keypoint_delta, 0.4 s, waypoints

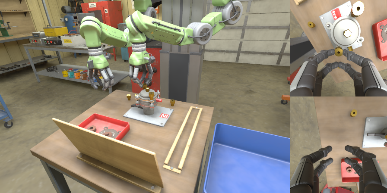R -219 305 700, 1 100 0, 89 -1 -46, 32, tips 18 -24 147, 18 24 147, -18 24 147, -18 -24 147. L -33 296 696, 0 100 0, -78 0 -63, 16, tips 18 15 146, 18 -16 146, -18 -6 143, -18 5 143. Base. Camera 1251, -3 47 88, 100 5 0

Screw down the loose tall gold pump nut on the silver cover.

R500500500504500497496500501t500500500i500500500m500500500r500500500 L516499503508501528493501472t500486495i500520492m500509495r500491495
